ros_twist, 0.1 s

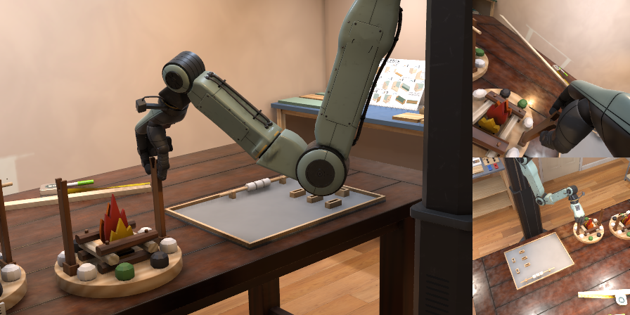R 542 203 1121, 1 0 -100, 99 -17 1, 25, tips 19 26 148, 19 86 150, 8 53 80, -14 48 76. Base. Camera -618 1059 1504, 70 -67 -25, -70 -71 -5

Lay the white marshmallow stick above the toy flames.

twist: {linear: {x: 0.000, y: 0.000, z: 0.000}, angular: {x: 0.00, y: 0.00, z: 0.00}}
gripper: {position: 0.028}
thumb: {thumb_x: 0.000, thumb_y: 0.000, thumb_z: 0.000}
index: {index_x: 0.000, index_y: 0.000, index_z: 0.000}
middle: {middle_x: 0.000, middle_y: -0.006, middle_z: 0.032}
ring: {ring_x: 0.000, ring_y: 0.000, ring_z: 0.000}
cmd_vel: {linear: {x: 0.000, y: 0.000}, angular: {z: 0.00}}
